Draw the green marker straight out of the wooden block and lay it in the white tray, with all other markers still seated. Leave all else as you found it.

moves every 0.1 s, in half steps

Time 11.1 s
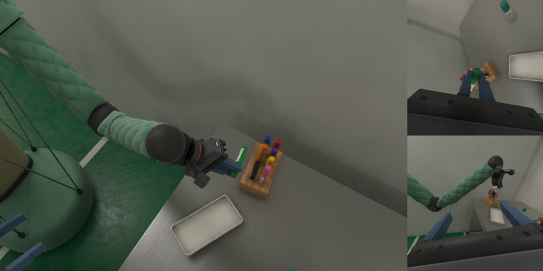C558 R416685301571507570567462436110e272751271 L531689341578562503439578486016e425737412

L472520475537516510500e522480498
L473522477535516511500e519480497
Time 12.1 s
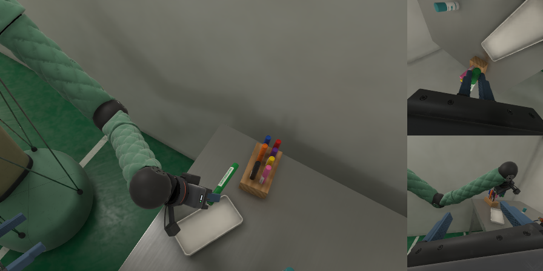C558 R416685301571507570567462436110e272751271 L517701328566572520429551549016e432730411

L475532483526520522500
L476536482526522522500
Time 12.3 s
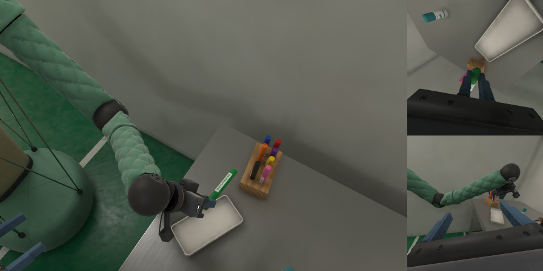C558 R416685301571507570567462436110e272751271 L515705326562575523430540558016e433730410

L478536481526522522500e486496464
L476544482524524523500e458512446
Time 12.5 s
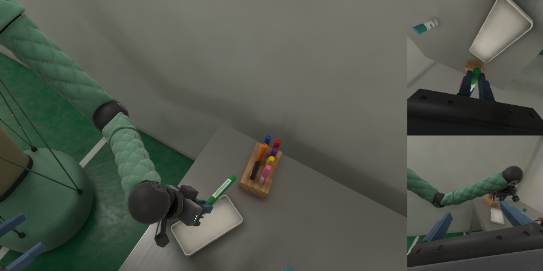C558 R416685301571507570567462436110e272751271 L513708324558578525432529567016e432729408

L475550480522524524500e443518437
L476560482520524523500e455514455
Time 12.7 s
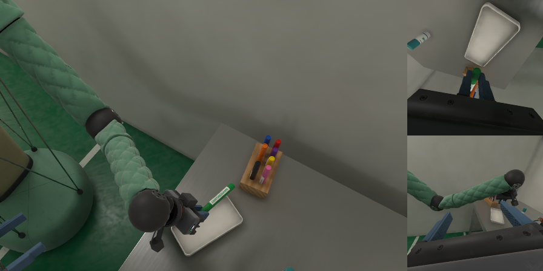C558 R416685301571507570567462436110e272751271 L510713321553580526436518575016e426732402

L476574482518524524500e470510472
L482586487515520519500
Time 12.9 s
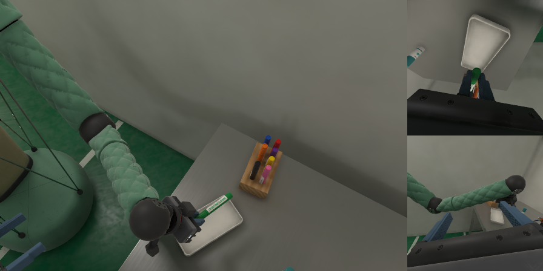C558 R416685301571507570567462436110e272751271 L508721319549583528442507581016e422734399

L487592491509514513500
L491582497504508507500
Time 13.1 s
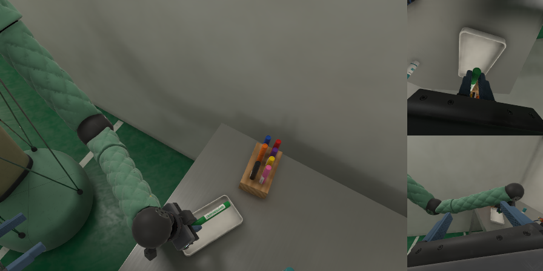C558 R416685301571507570567462436110e272751271 L507730318546584528446501584016e420736400

L494564499
L498546501
